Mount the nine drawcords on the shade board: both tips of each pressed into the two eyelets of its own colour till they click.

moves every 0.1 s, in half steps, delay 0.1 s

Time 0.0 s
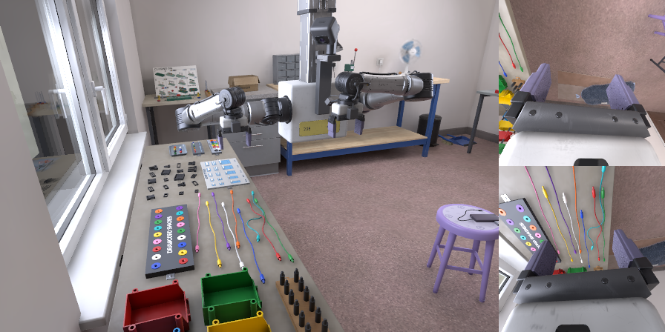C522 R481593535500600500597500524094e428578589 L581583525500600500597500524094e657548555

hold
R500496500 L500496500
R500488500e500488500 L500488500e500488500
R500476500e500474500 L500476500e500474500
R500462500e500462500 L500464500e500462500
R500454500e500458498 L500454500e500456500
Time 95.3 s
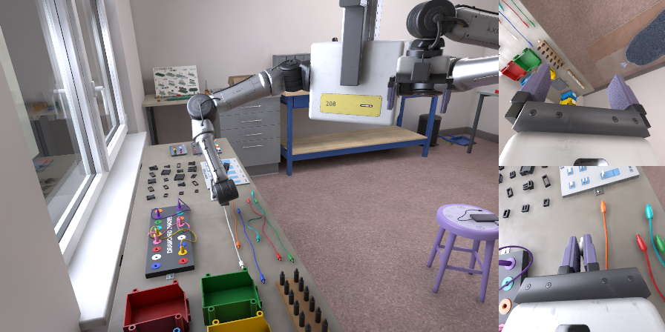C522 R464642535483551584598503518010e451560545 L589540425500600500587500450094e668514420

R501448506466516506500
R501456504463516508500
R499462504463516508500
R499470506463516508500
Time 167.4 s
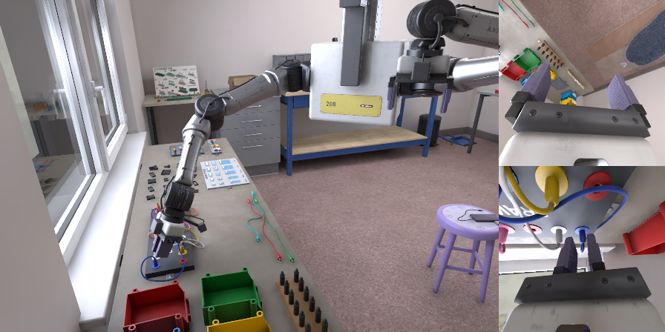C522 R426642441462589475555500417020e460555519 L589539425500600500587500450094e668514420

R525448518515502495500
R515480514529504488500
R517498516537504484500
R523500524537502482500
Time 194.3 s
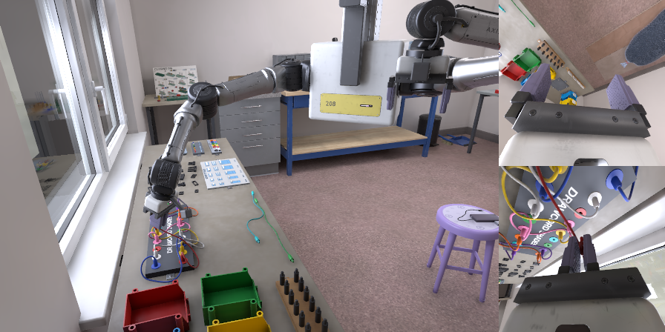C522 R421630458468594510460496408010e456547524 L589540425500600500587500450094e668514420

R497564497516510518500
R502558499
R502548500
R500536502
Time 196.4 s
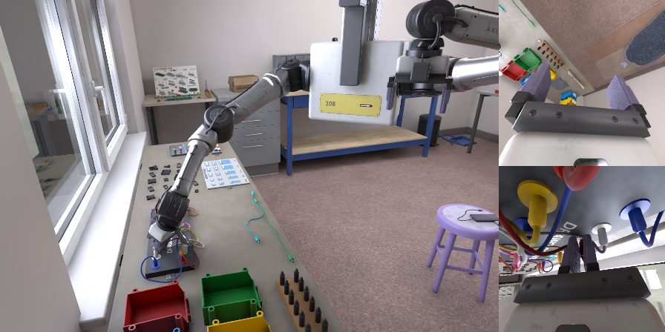C522 R420649457458588521455500411010e470565510 L589540425500600500587500450094e668514420

hold
hold
R511524505
R511528505
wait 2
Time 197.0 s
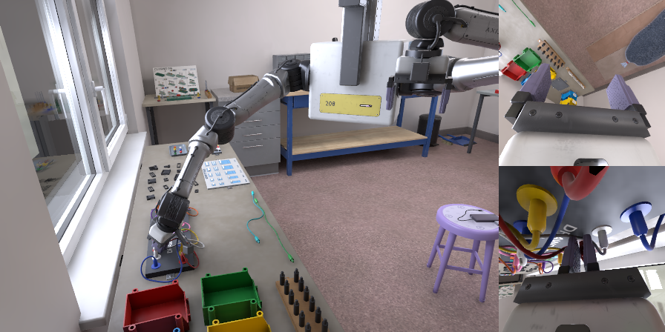C522 R420650457458588522455500411010e471566510 L589540425500600500587500450094e668514420

R505514503
R501504502499498498510
R500502502499498498506
R500500502
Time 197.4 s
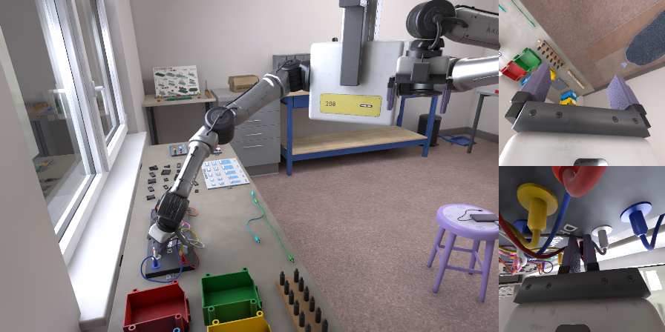C522 R420650457459589521455501411010e471566510 L589540425500600500587500450094e668514420

hold
R500500502
R497488503e489480504
R495474503
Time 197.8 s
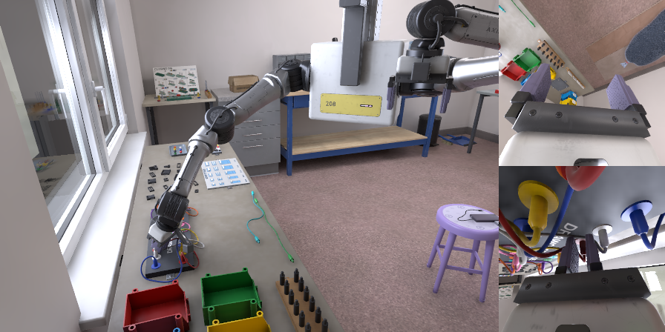C522 R420649458460589521455501410016e470566511 L589540425500600500587500450094e668514420

R493476503
R496490501
hold
hold
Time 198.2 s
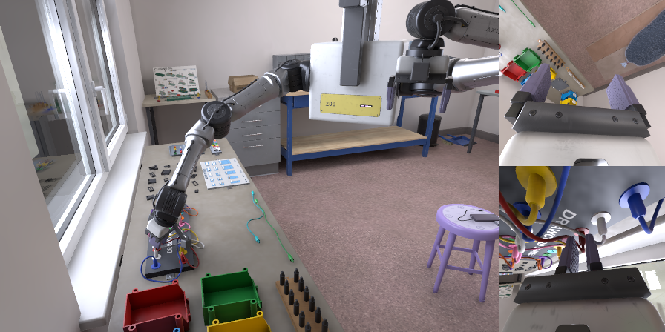C522 R419646458460589521455500410016e467562512 L589540425500600500587500450094e668514420

hold
hold
R500500500500500500484
hold
hold
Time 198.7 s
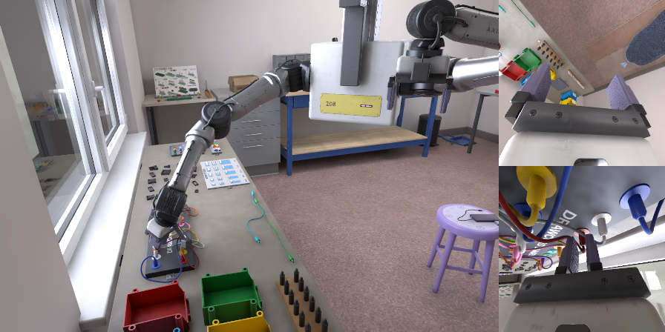C522 R419646458460589521455500410016e467562512 L589540425500600500587500450094e668514420

R500500500
hold
hold
hold
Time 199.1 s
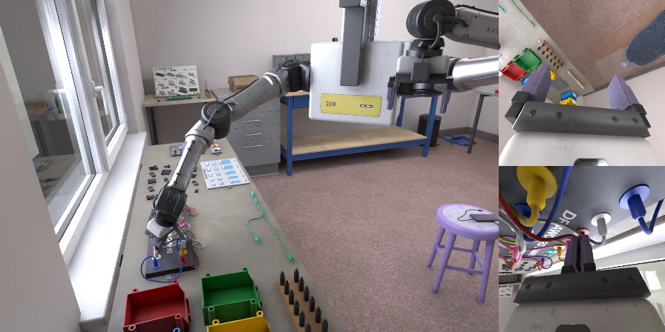C522 R419646458460589521455500410004e467562512 L589540425500600500587500450094e668514420

R500502500
R500506500
R504510501
R508516502
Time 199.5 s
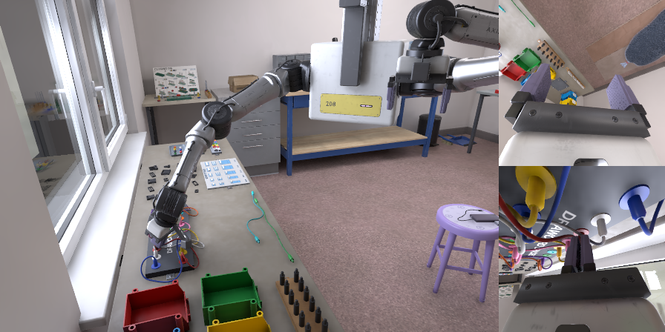C522 R419646458459589521455500411004e468562512 L589540425500600500587500450094e668514420

R509520504
R513526505
R513526505
hold
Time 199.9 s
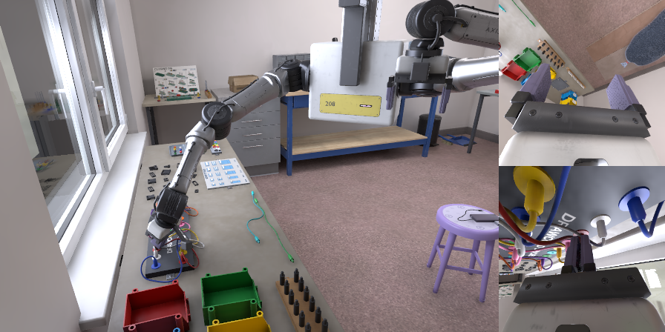C522 R419647458458588521455500411004e468563511 L589539425500600500587500450094e668514420

hold
R515528507
R517530508
R521540509
R524548510
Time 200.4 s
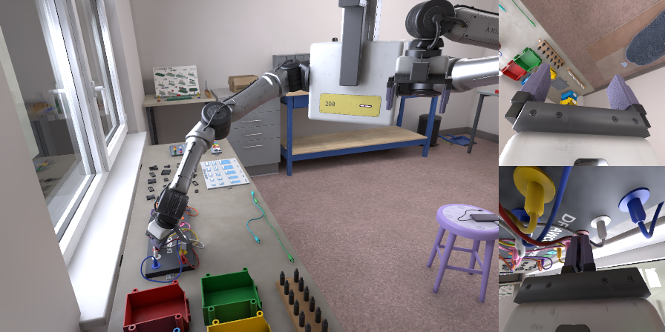C522 R419647458458588521455500411004e468563511 L588540425500600500587500450094e668514420

hold
R524548510
R524548512
hold
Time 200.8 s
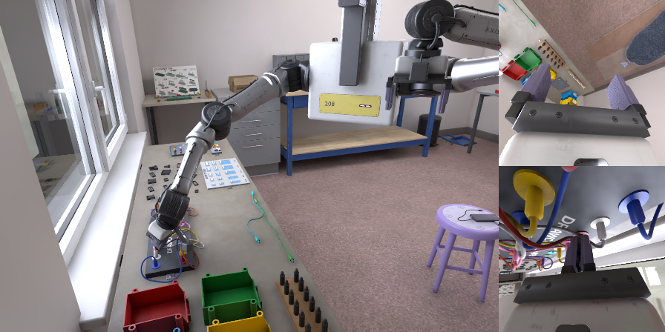C522 R419647458456587522455499411004e469563511 L588540425500600500587500450094e668514420

R522544511
R510524509
R501506506498498491523
R499502506
R500502502
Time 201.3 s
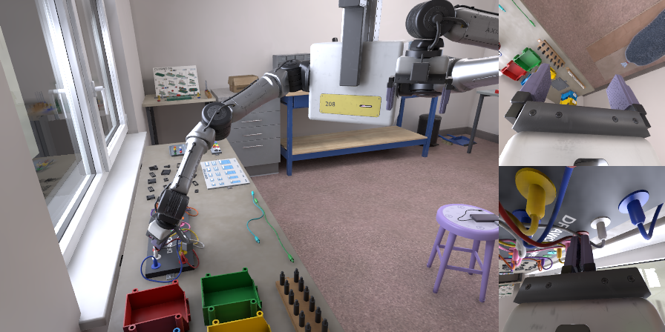C522 R419647458458588521455500411004e468563511 L589540425500600500587500450094e668514420

hold
R501506502
hold
hold
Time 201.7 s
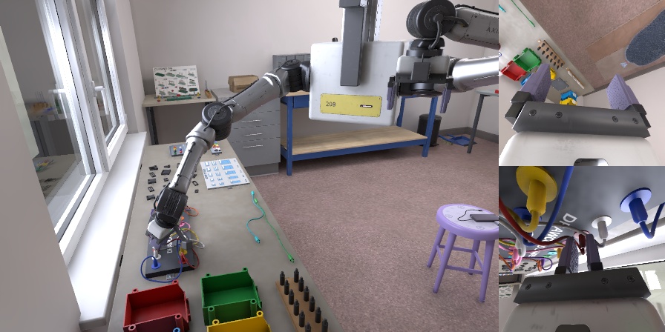C522 R419647458459589521456500410021e468563512 L589539425500600500587500450094e668514420

hold
R502496499
R512476494
R521448488
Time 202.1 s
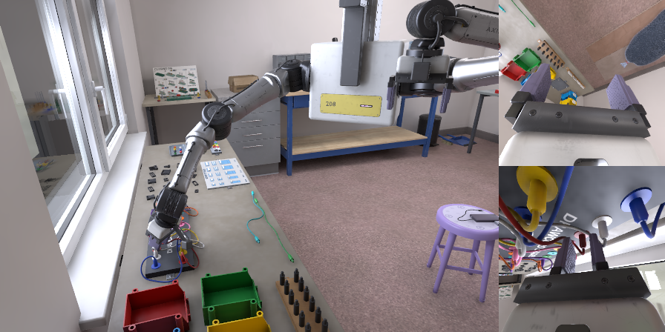C522 R419647458459589520456500410027e468563512 L589539425500600500587500450094e668514420

R531426482e473432510
R535424481500500498500
R527450490507490489500
R516482502513480480500
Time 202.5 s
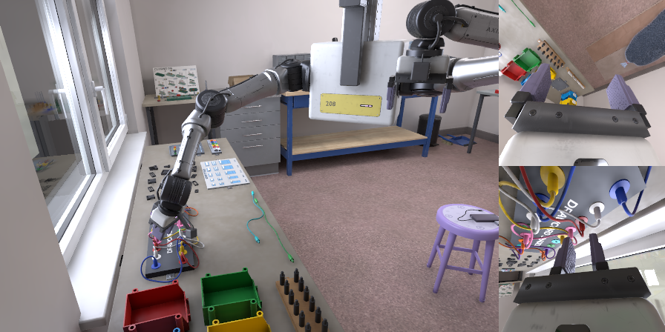C522 R425634455459589520456500410027e463551514 L589539425500600500587500450094e668514420

R513500515518474475500
R517502522518474475500
R524500530516474475500
R530500538516474475500
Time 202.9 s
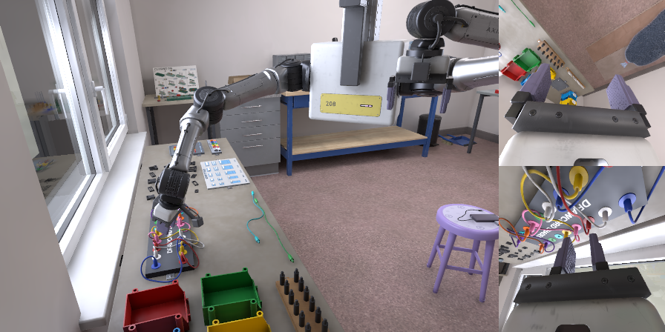C522 R428631457470592524472515405027e461550516 L589540425500600500587500450094e668514420

R536500547516474475500
R543502553516474475500e477486536
R548502558516474475500e477484538
R551500563518474475500e478486540
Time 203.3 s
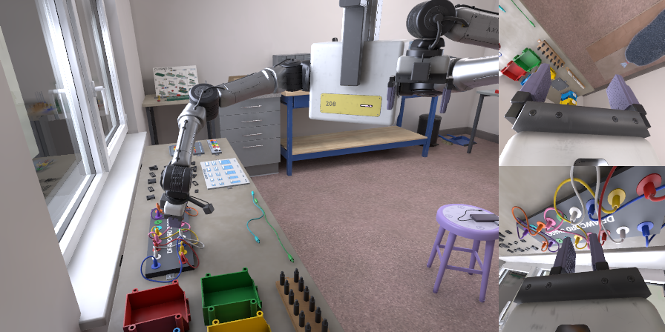C522 R436631466481594530494529404027e457548523 L589539425500600500587500450094e668514420

R552500567518474475500e478492540
R555500566516474475500e481494539
R555500566516474475500e484496535
R554500568516474475500e486494534
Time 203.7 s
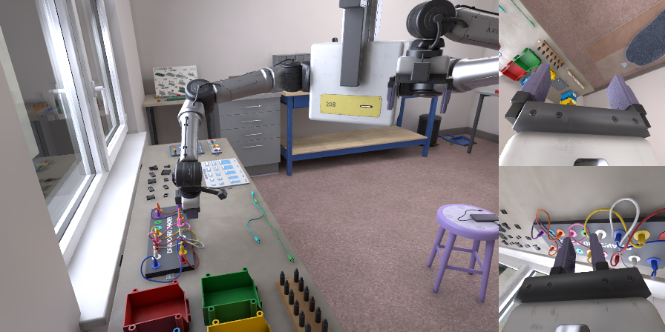C522 R446631479490592538518539410027e452545531 L589540425500600500587500450094e668514420

R554502568518474473500
R554502568518474473500
R556500568518474475500
R554500568516474475500
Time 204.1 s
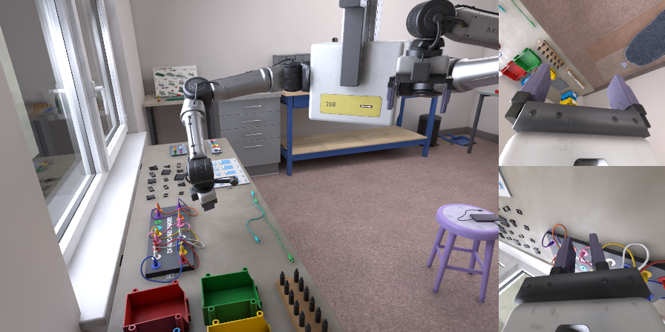C522 R457631493499588547542544420027e450545538 L589540425500600500587500450094e668514420

R555500566516474475500
R555500566516474475500e496502518
R555500566518474475500
R553500565518474475500
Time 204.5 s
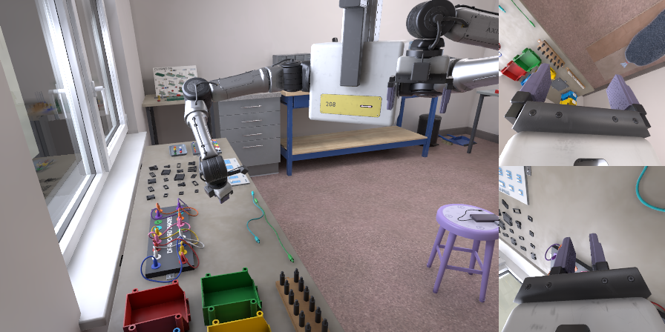C522 R469631507503582557563543435027e448545544 L589540425500600500587500450094e668514420

R554502568518474475500
R554500568516474475500
R555500566516474475500e500512508
R553500564516474475500e501512502
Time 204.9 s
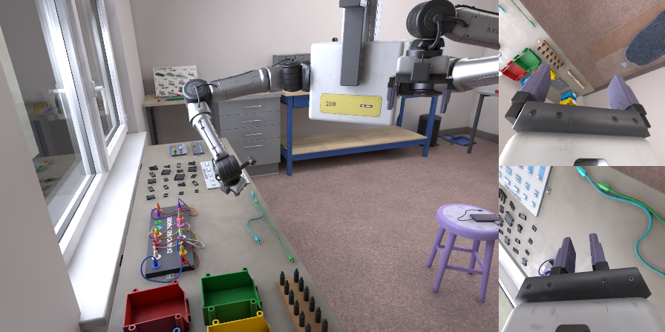C522 R480631521505574567581537454027e448547547 L589540425500600500587500450094e668514420

R550500561516474475500e502512499
R547500556516474475500
R540502550518474475500
R534506541518474475500
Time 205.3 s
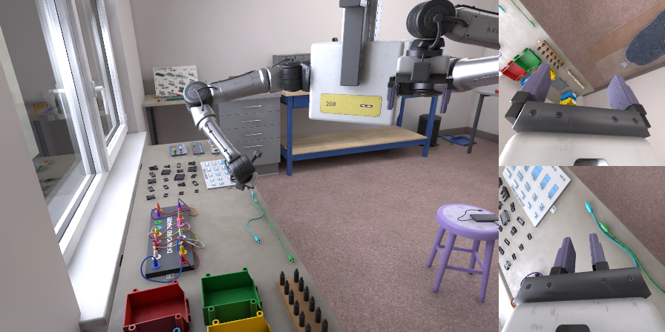C522 R490631533504565576593525474027e448550547 L589540425500600500587500450094e668514420

R527516533516474475500
R521528525516474475500
R514546518516474477500
R510554510515476479500
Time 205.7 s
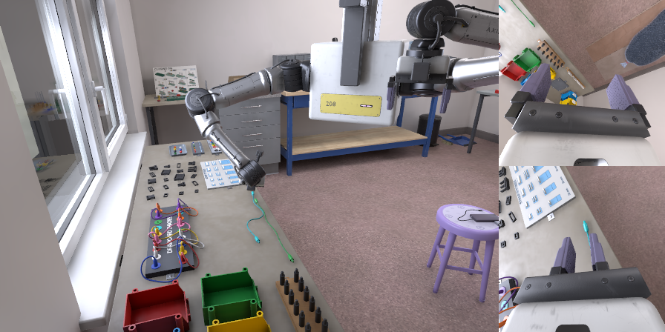C522 R496635541499555584599510494027e450556543 L589540425500600500587500450094e668514420

R505540505509484486500
hold
hold
R498500500500500500500
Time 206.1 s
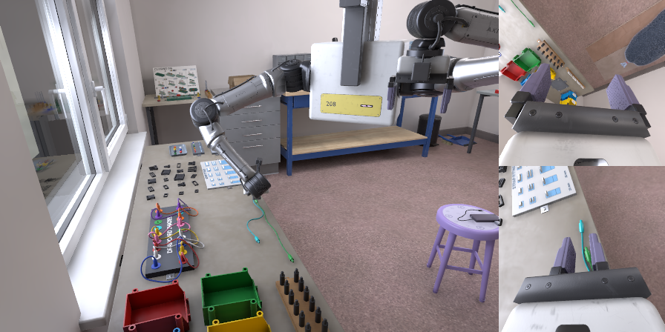C522 R498642542495549587600500506027e454563538 L589540425500600500587500450094e668514420

hold
R499502504500502500500
R490512537502508500500e492512543
R482524570504514501500e488518571
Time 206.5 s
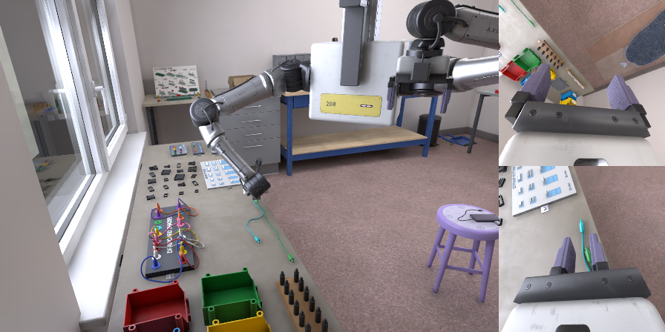C522 R497642542495549587600499506027e454563539 L589540425500600500587500450094e668514420

R490532580506518499500e491524576
R500536564506518499500e498528563
R504536536e506530538
R503534515502504500474
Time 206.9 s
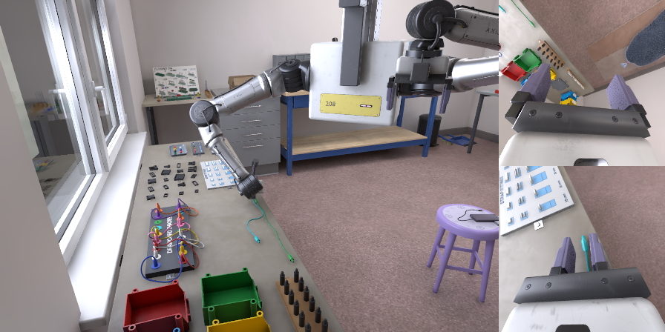C522 R495648556505546589600499495027e452567552 L589540425500600500587500450094e668514420

R501522504
R500510500
R500502500
hold
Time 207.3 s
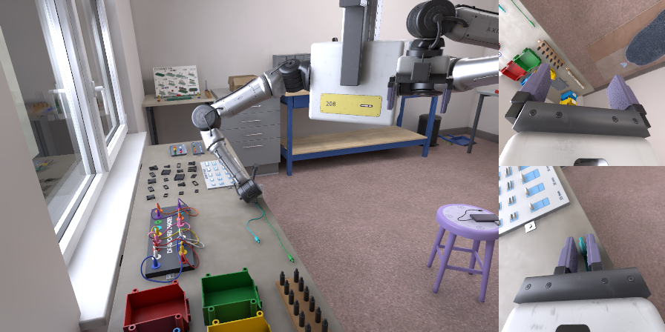C522 R496653558506545589600500493014e453571554 L589540425500600500587500450094e668514420

hold
hold
R500472500
R498442500496502501500
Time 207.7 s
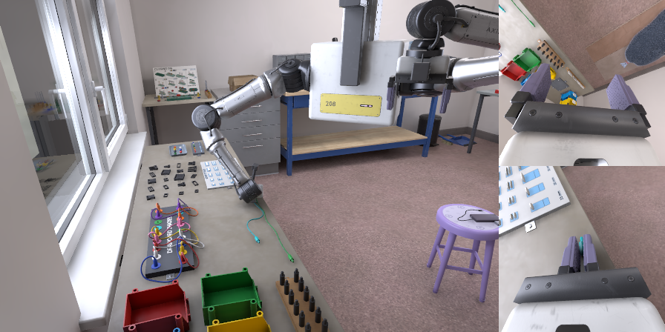C522 R496653558506545589600500493010e453571554 L589540425500600500587500450094e668514420

R491428496486508507500
R481432494476512515500
R471440485469516519500
R460446478469516519500
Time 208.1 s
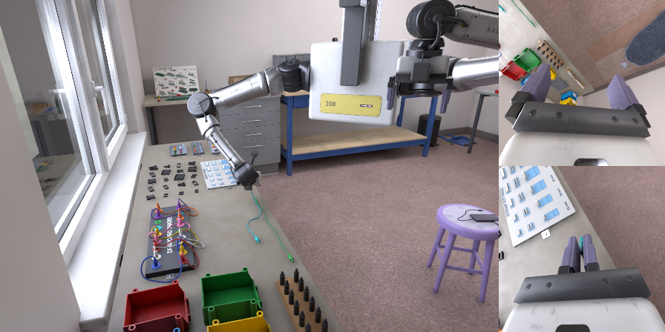C522 R493639557508556582599505487010e449561563 L589540425500600500587500450094e668514420

R445454471469518518500
R436462465467516519500
R429470459467516519500
R426478456469516519500
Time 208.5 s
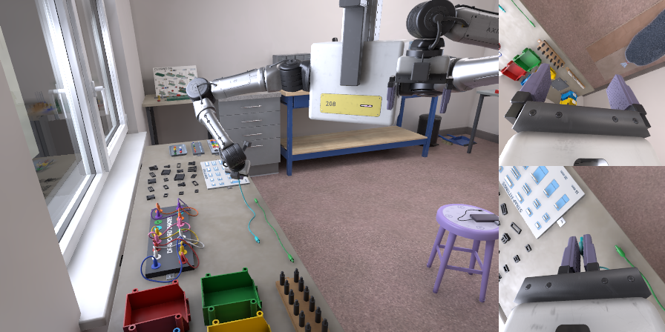C522 R482630550508575566595514473010e447549577 L589540425500600500587500450094e668514420

R424486456469516519500
R424492458467516519500
R425496458467516519500
R425498458467518519500
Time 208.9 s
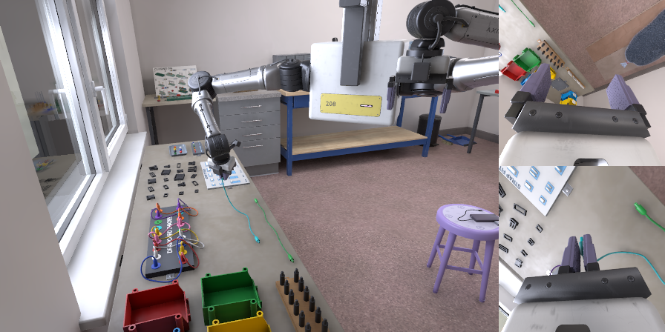C522 R466627542504588547589518458010e448544587 L589540425500600500587500450094e668514420

R426498456467518519500
R425498458466516521500
R426500456466516521500
R427500459467516519500
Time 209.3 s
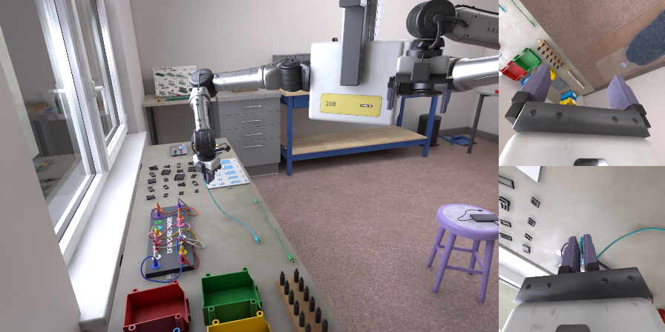C522 R451627533495597525580519444010e449542592 L589540425500600500587500450094e668514420

R426500456467516519500e500492502
R427500459467516519500
R433502460467516519500
R440504466467516519500
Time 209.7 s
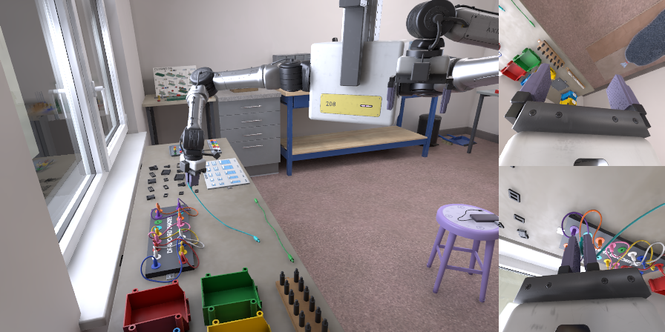C522 R436627524484599503571514431010e449540593 L589540425500600500587500450094e668514420

R453514473467516519500
R464526479466518521500
R476544486468518521500
R487558493469516518500
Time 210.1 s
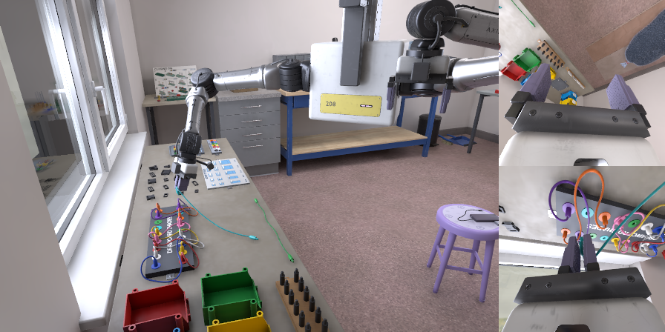C522 R426630519469594484560506420010e449541594 L589540425500600500587500450094e668514420

R499562498479510510500
R502558500
R502546500500500502500
R500536500
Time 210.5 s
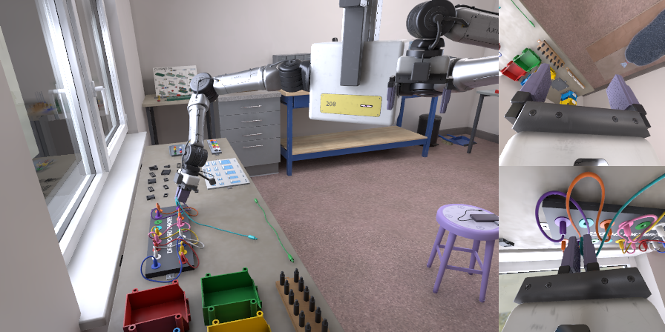C522 R425642518462589475555500417010e449546591 L589540425500600500587500450094e668514420

R500520502
hold
hold
R500498500
hold
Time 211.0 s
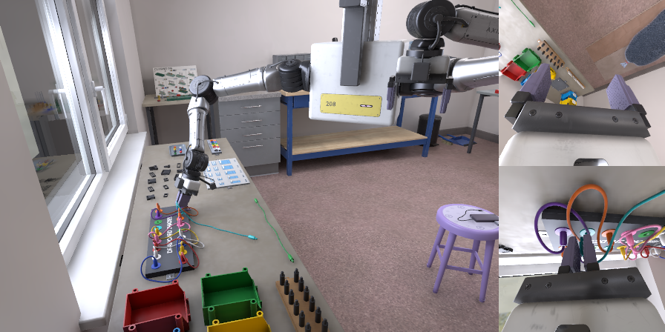C522 R425646518462589475555500417010e449548589 L589540425500600500587500450094e668514420

hold
R500506500
R500510500
hold
R502502499
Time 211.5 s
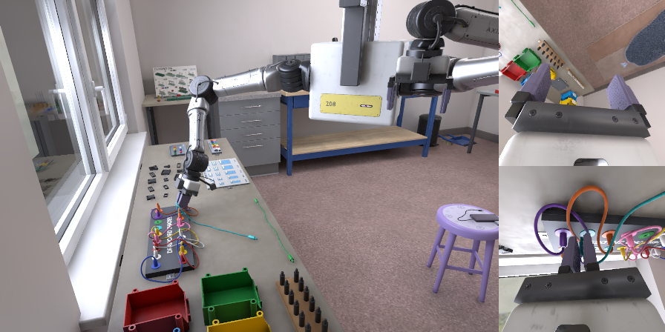C522 R425647518462589475555500417010e449548588 L589540425500600500587500450094e668514420

R506500491
R512500484
R517500479
R519500480e496502481
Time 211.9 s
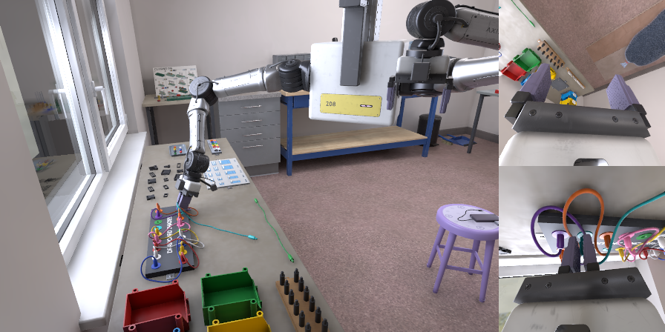C522 R427647517462589475555501417010e449549587 L589540425500600500587500450094e668514420

R511500486
hold
R492500508
R488500518
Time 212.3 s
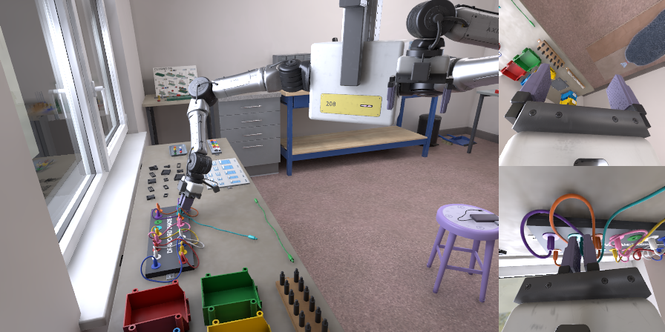C522 R429647514462589475555501417010e448549585 L589540425500600500587500450094e668514420

R488502516
R494504507
hold
hold
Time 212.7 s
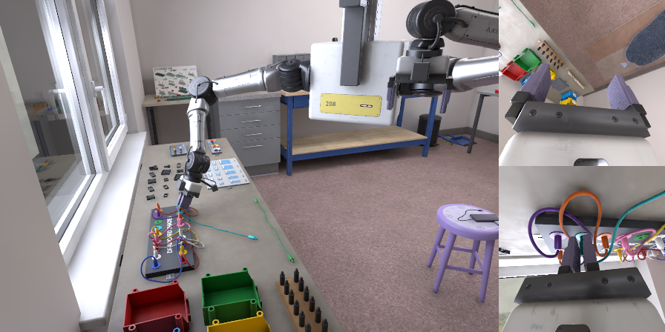C522 R427647516462589475555500417010e448549586 L589540425500600500587500450094e668514420

hold
hold
R501506502
R503512503
R503512503
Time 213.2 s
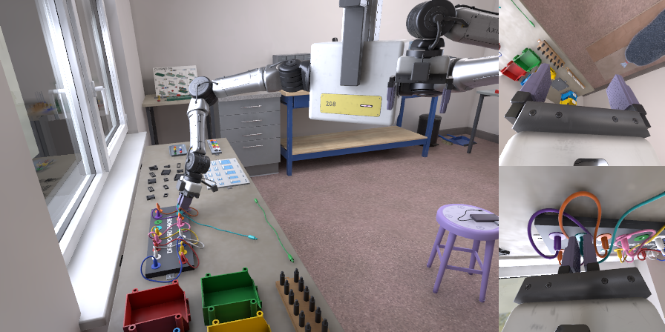C522 R427648516462589475555500417010e448549586 L589540425500600500587500450094e668514420

hold
hold
R505510505
R506516508
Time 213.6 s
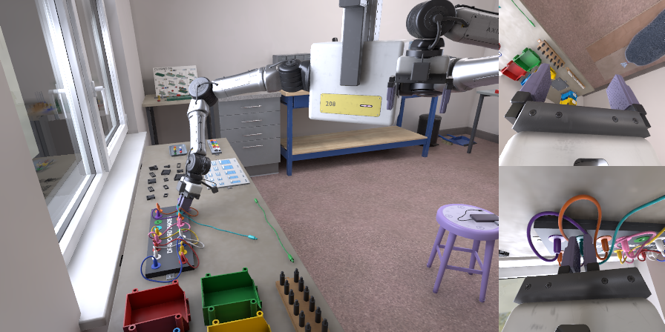C522 R427648516461589475555500417010e448550586 L589540425500600500587500450094e668514420

R506522508
R508526510
R506522510
hold
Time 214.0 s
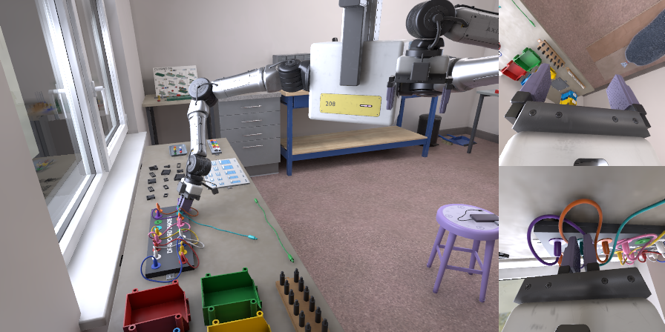C522 R427650516461588474555500417010e448550585 L589539425500600500587500450094e668514420

hold
R508524510
R510528510
hold
hold
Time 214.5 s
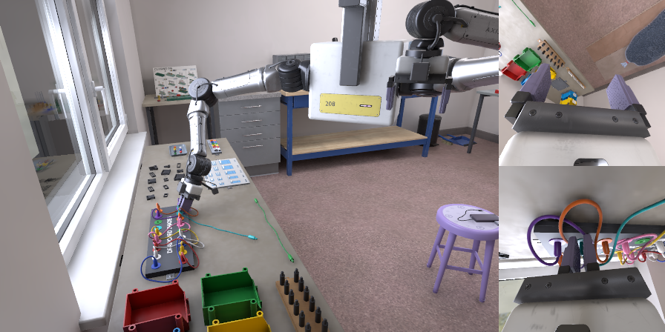C522 R427650516461588474555499417010e449550586 L589540425500600500587500450094e668514420

hold
R505514505
R500504500505500497510
R500502498502500499506
hold
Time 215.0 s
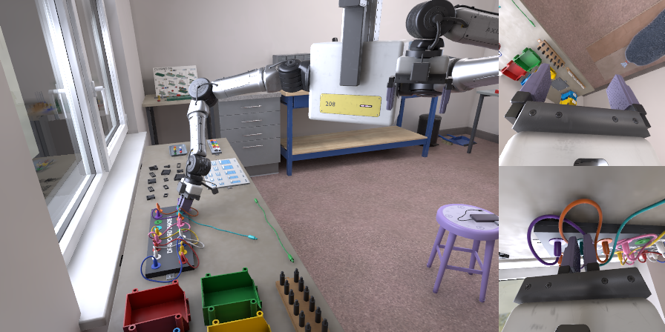C522 R427650516462589475555500417010e448550585 L589540425500600500587500450094e668514420

R500500500
hold
hold
R500500498
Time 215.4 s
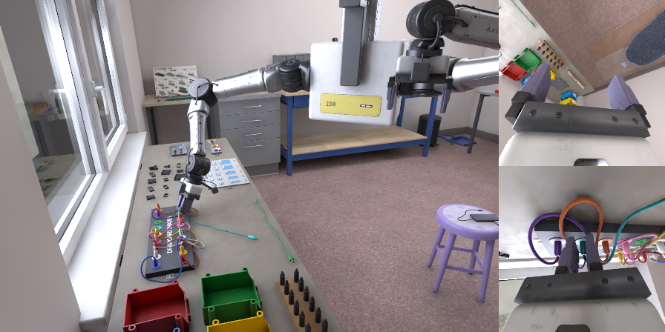C522 R427650516462589475555500417016e448550585 L589539425500600500587500450094e668514420

R496486499
R494474499
R494478499
hold
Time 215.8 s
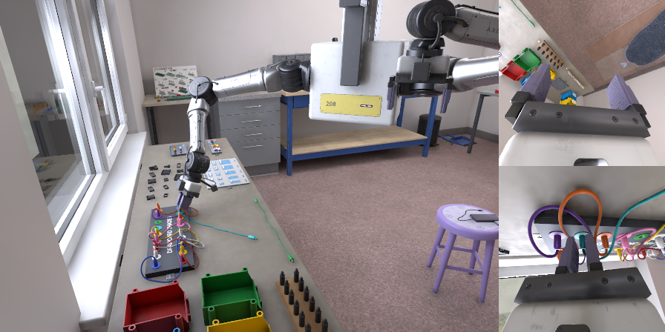C522 R427646516462589475555500417016e448549587 L589539425500600500587500450094e668514420

hold
hold
hold
hold
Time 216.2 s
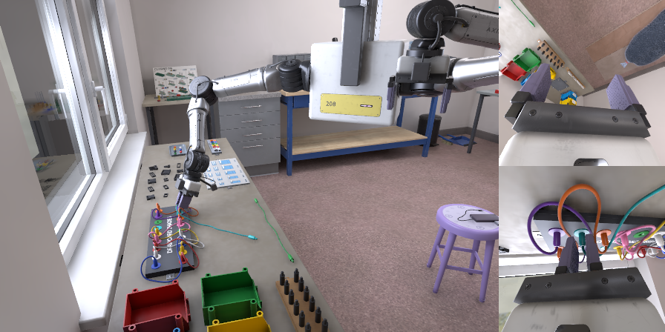C522 R426646516462589475555500417016e448548587 L589540425500600500587500450094e668514420

R500500500500500500484
hold
hold
hold
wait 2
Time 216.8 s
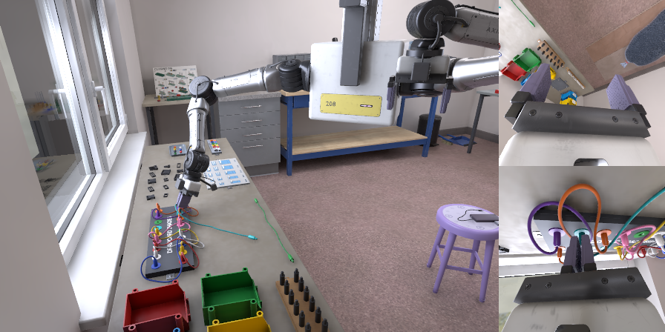C522 R426646516462589475555500417004e448548587 L589540425500600500587500450094e668514420

hold
R500502500
R500504500
R501510502
R504514507
